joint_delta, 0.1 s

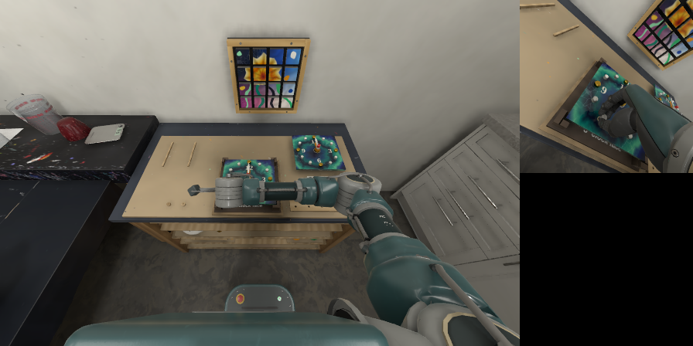R joints 57 17 -88 111 21 -94 90, 449 91 880, 0 1 -100, 100 0 0, 4, tips 16 37 124, 24 55 125, 6 57 125, -10 43 55, -22 42 51. Torso joints 744. Base. Head 0 54. Camera 127 -2 1456, 59 0 -81, 0 -100 0

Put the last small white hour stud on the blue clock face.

R496501497497495505501496t501511496i499495498m500494497r500500500l500500500
